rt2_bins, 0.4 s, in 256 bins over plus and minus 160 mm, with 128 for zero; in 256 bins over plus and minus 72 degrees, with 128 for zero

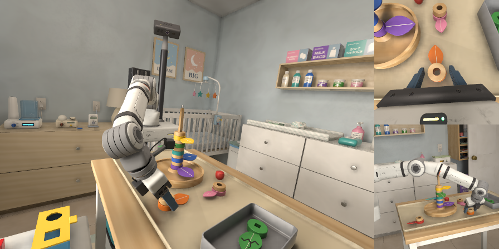R 717 -219 29, -1 58 -82, 100 0 0, 62. Base. Camera 1093 -462 320, -78 60 -16, 59 80 10

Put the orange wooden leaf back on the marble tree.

0 128 128 125 128 128 128 203 128 128 128
